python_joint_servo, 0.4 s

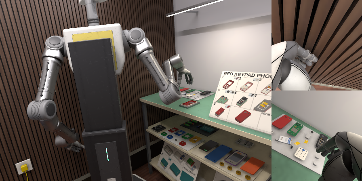R joints -24 22 29 136 12 -89 48, 294 -585 999, 11 7 -99, 50 -87 0, 104, tips 9 -10 133, 25 112 135, 6 113 135, -11 113 131. L joints -41 12 -19 83 14 2 68, 168 250 623, 36 -66 -65, -63 -69 36, 104, tips 9 10 133, 25 -112 135, 6 -113 135, -11 -113 131. Torso joints 877. Base. Camera -995 -182 1319, 97 -2 -25, -4 -99 -11
right.servo_j([-0.424, 0.388, 0.498, 2.367, 0.212, -1.553, 0.832])
right.gripper.move(0.104)
right.move_thumb(0.009, -0.010, 0.133)
right.move_index(0.025, 0.112, 0.135)
right.move_middle(0.006, 0.113, 0.135)
right.move_ring(-0.011, 0.113, 0.131)
left.servo_j([-0.719, 0.212, -0.337, 1.446, 0.252, 0.032, 1.180])
left.gripper.move(0.104)
left.move_thumb(0.009, 0.010, 0.133)
left.move_index(0.025, -0.112, 0.135)
left.move_middle(0.006, -0.113, 0.135)
left.move_ring(-0.011, -0.113, 0.131)
torso.move(0.877)
base.move(0.000, 0.000, 0.000)

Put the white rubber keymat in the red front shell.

right.servo_j([-0.423, 0.390, 0.500, 2.360, 0.217, -1.549, 0.831])
left.servo_j([-0.721, 0.208, -0.335, 1.449, 0.248, 0.028, 1.178])
base.move(0.001, -0.009, 0.022)
